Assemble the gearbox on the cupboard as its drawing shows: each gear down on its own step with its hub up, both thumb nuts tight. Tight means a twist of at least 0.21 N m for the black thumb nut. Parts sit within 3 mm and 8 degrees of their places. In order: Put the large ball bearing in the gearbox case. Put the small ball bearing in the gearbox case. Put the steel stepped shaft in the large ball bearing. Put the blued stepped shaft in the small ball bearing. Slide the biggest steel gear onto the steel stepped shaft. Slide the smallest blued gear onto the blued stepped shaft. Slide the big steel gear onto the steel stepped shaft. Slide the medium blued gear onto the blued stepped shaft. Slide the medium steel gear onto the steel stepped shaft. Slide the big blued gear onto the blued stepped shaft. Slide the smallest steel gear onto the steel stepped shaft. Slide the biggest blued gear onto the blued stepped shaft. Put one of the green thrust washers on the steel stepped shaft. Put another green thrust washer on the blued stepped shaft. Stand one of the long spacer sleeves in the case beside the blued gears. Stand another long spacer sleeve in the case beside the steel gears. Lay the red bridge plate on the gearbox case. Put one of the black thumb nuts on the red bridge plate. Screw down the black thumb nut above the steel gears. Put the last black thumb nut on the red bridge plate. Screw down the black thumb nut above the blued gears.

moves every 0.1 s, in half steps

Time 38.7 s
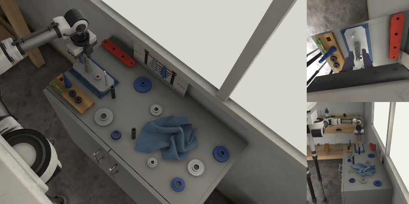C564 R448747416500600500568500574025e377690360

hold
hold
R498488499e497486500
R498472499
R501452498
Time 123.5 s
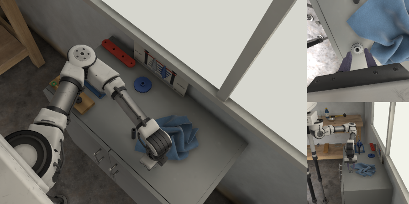C564 R517763314500600500568500574037e454694380

R500512500
R497522500
R497528500
R497526500
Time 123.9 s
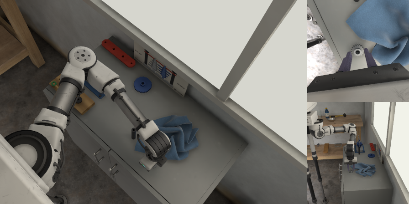C564 R516768315500600500568500574037e454696380

R499516502
hold
R500500500
R500500500500500500463
hold
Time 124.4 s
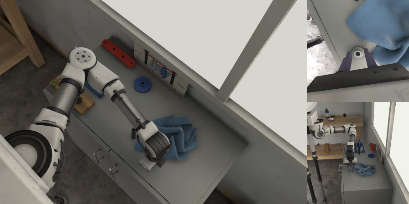C564 R516769315500600500568500574037e454697379

R500500500
hold
hold
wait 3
R500490500
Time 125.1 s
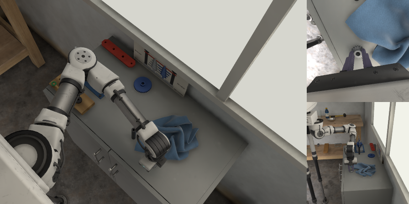C564 R516769315500600500568500574023e454697379

R499476502
R496456505
R490438512
R478424531
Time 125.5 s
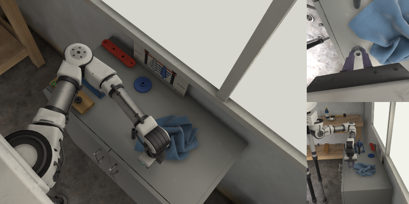C564 R515759317500600500568500574023e452693380

R466422549
R452430565e406454509
R446444575
R443456582
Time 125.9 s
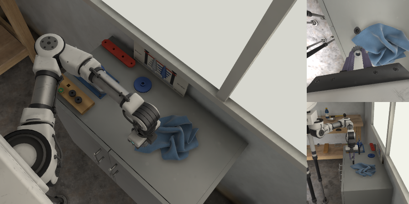C564 R505745331500600500568500574023e433684382

R440466585
R439472587e388482477
R437476588
R437478588
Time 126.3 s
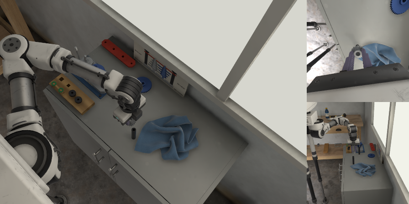C564 R494740347500600500568500574023e409682378

R437478588
R439478587e419490462
R437478588
R437478588
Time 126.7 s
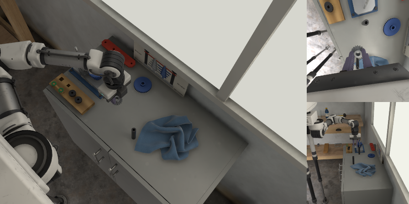C564 R482735366500600500568500574023e391681370

R437480588
R439480587e458490469
R439478587
R439478587
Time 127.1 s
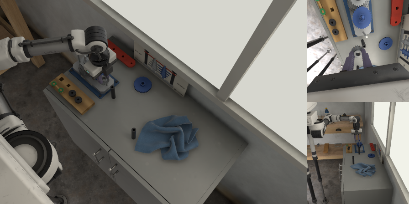C564 R468730387500600499568500574023e381680364

R437480588
R439484590e483492486
R437486588e488492490
R440494585e494498495
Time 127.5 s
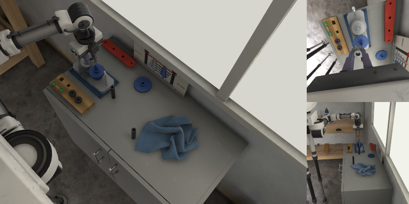C564 R455727406500600499568500574023e377680360

R446504578e500504500
R463518555e502506501
R478526531
R491526513
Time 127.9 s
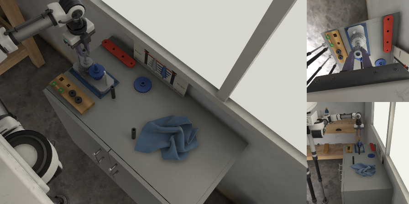C564 R448731416500600500568500574023e377681360

R497520503
R501514498
R501508498
hold
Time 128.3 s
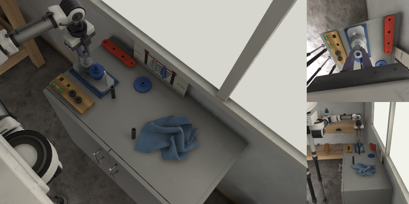C564 R448734416500600500568500574023e376683360

hold
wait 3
R502510501
R502522501
R502528501
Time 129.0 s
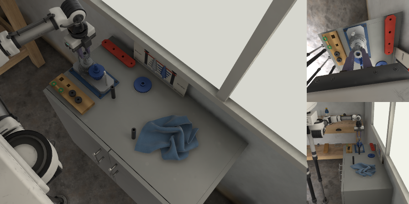C564 R448737416500600500568500574023e377685360

R499524502
R500516500
R500506500
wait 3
R500500500
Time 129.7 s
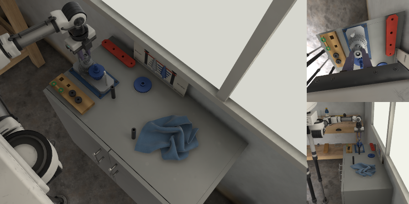C564 R448740416500600500568500574023e376687360

R500502500
R499506502
R499508502
R500508500
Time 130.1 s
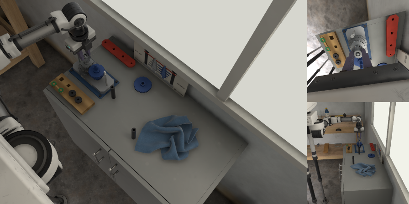C564 R448741417500600500568500574023e376687360

R500508500
R500512500
R500510500
R500510500
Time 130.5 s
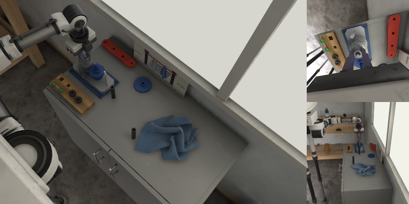C564 R448743416500600500568500574023e376688360

R500510500
R500510500e498498499
R500510500
R500506500
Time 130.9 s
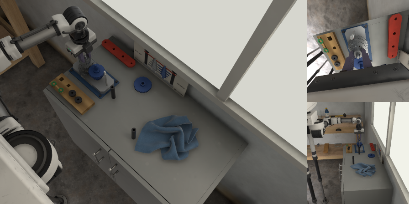C564 R448745416500600500568500574023e376689360

hold
hold
R500502500502500501511
hold
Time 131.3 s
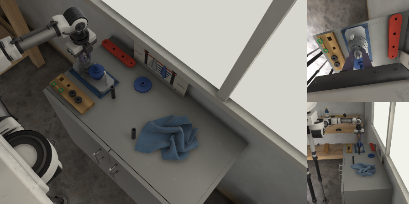C564 R448745416500600501568500574024e376689360

hold
hold
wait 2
R500488500
R500476500
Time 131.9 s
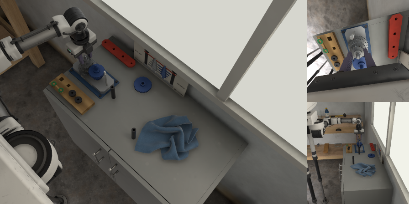C564 R448745416500600500568500574034e376689360

R506458500
R514448496
R536446492e517472514
R556454487498498499500e530468523
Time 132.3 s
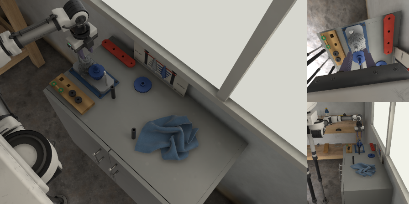C564 R450736416500600501567500574034e378684362

R554472489498484499500e527480521
R542490491500468500500e521494515
R532498493500460500500e518494513
R528502492500458500500
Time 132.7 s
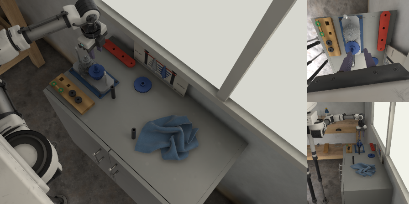C564 R460731414500600501556500583034e384681366

R529506493500460500500
R532508493500460500500
R535510493500460500500
R541510493500460500500
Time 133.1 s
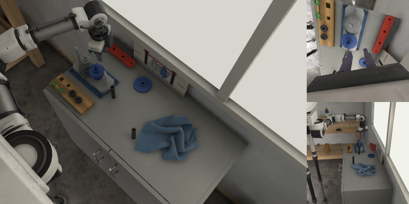C564 R467733412500600500525500597034e388681368

R545514491498460499500e530498518
R549518489500460497503e528500516
R550518488501462498500
R552520489500462500500
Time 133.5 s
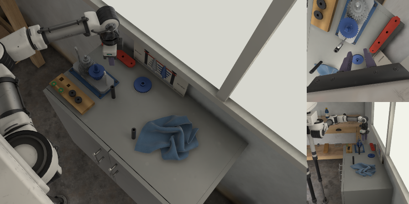C564 R477736409500600501496499600037e394682372

R552520489500462500500
R549520489500460500500
R543518490500460500500
R539516491498462499500
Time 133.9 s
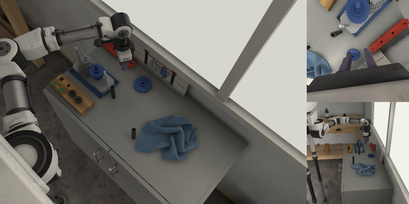C564 R487740407499600500468499595037e402684376

R536516492498462499500e528502511
R532516493500462500500
R529516493500462500500
R526516494501462498500
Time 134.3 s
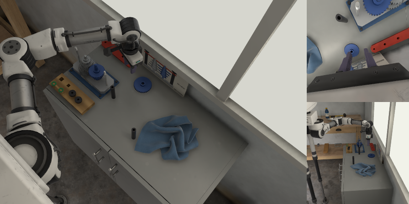C564 R493743406499600500446500584037e408685378

R526516494501462498500
R529520493500468500500
R545540491500480500500
R556562487e546528511
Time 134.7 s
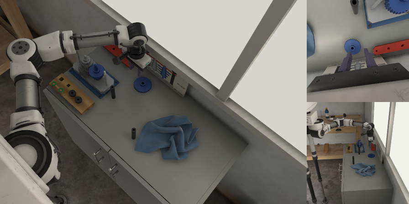C564 R501749404500600500426500568037e414688379

R546568489e540526508
R525558495
R508542499
R501530498
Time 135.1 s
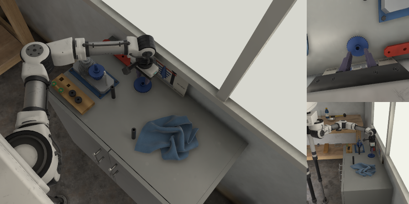C564 R508761402500600500426499567037e420694380

R500516500
hold
hold
hold
hold
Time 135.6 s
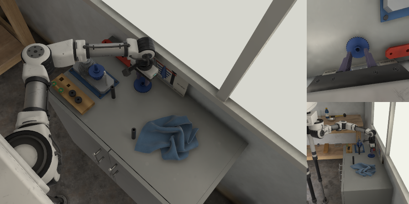C564 R508763402500600501426499567037e420695380

R498512499
R498526499
R498532499
R500530500
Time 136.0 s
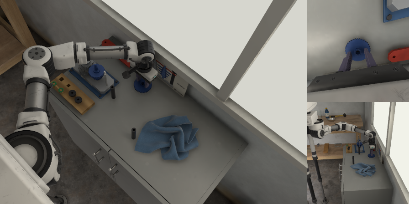C564 R507768402500600500426500567037e420697380

R500518500
hold
hold
R500500500498500499463
hold
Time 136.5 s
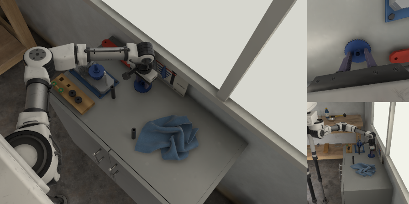C564 R507769402500600500426500568037e420699380

R500500500500500500500
hold
hold
hold
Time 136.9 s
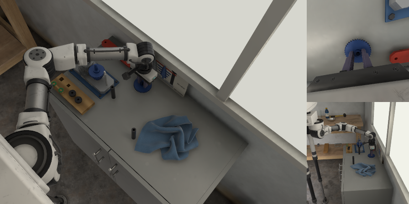C564 R507769402500600500426500568023e420699380

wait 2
R498490499
R497476497e494484500
R491450498e489470501
R481430497e477462499
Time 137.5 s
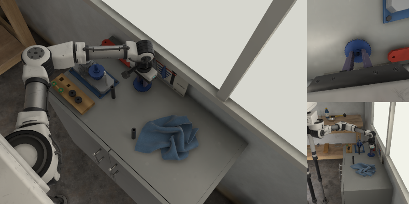C564 R507765401500600500426500568023e419696380

R464412496e464454496
R453408497500504500500e457452492
R459430499500518500500e462462492
R473460501499532502500
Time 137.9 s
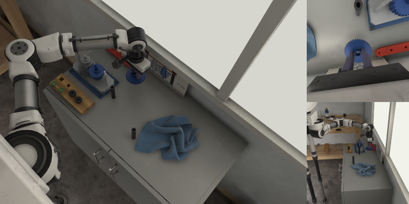C564 R499748401500600500430500571023e410687379

R480474502499538502500
R479476500500540500500
R475472502501540498500
R472472502500540500500
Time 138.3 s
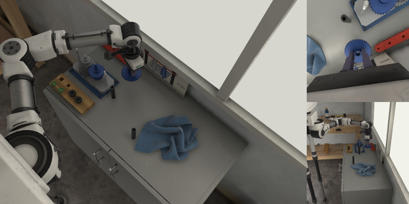C564 R494743401500600500453500588023e406685377

R469470502499540502500e472480489
R465468504500540500500
R462466504500540500500
R458468503500540500500
